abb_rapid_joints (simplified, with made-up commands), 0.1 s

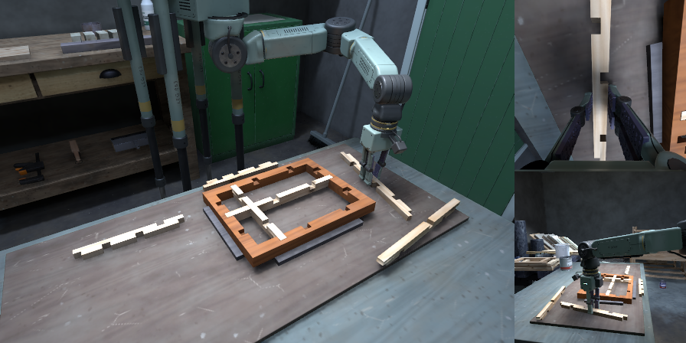R joints -59 97 98 101 85 81 -14, 732 78 35, 0 0 -100, -46 -89 0, 23. Torso joints 582. Base. Camera 1028 -672 538, -59 59 -55, 71 71 0
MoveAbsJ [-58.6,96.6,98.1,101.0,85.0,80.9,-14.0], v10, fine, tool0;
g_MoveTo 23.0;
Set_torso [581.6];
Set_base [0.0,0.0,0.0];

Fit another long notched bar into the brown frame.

MoveAbsJ [-58.7,97.3,97.3,101.1,84.2,81.5,-14.0], v40, fine, tool0;
g_MoveTo 0.0;
